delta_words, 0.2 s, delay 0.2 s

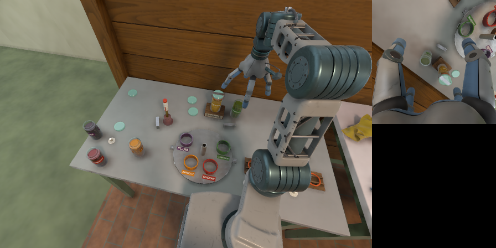R 260 510 541, 0 100 0, -97 0 23, 160, tips 0 -93 158, 93 0 158, 0 93 158, -93 0 158. Base. Camera 756, 0 82 57, 100 0 0

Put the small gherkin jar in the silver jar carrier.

R right 3 down 1 away 8 cw 2 close 21t500516500i485500500m500485500r515500500
